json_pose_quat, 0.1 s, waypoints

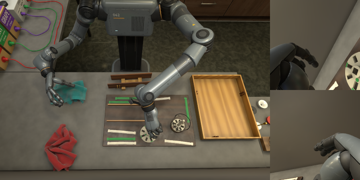R 524 -311 188, 36 81 -47, 92 -23 32, 96, tips 17 -13 122, 29 106 123, 6 107 125, -18 107 121. L 684 152 121, 15 52 -84, -99 4 -15, 43, tips 17 -6 124, 27 -86 125, 6 -44 75, -13 -40 67. Base. Camera 843 26 945, -41 1 -91, -1 100 2
{"right": {"position": [0.524, -0.311, 0.188], "rotation": [0.198, -0.622, -0.589, -0.477], "gripper": 0.096, "thumb": [0.017, -0.013, 0.122], "index": [0.029, 0.106, 0.123], "middle": [0.006, 0.107, 0.125], "ring": [-0.018, 0.107, 0.121]}, "left": {"position": [0.684, 0.152, 0.121], "rotation": [0.244, -0.679, 0.679, 0.135], "gripper": 0.043, "thumb": [0.017, -0.006, 0.124], "index": [0.027, -0.086, 0.125], "middle": [0.006, -0.044, 0.075], "ring": [-0.013, -0.040, 0.067]}, "base": [0.000, 0.000, 0.000]}

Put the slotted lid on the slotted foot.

{"left": {"position": [0.687, 0.110, 0.094], "rotation": [0.239, -0.582, 0.770, 0.105], "index": [0.028, -0.086, 0.125]}, "base": [0.000, 0.000, -0.001]}
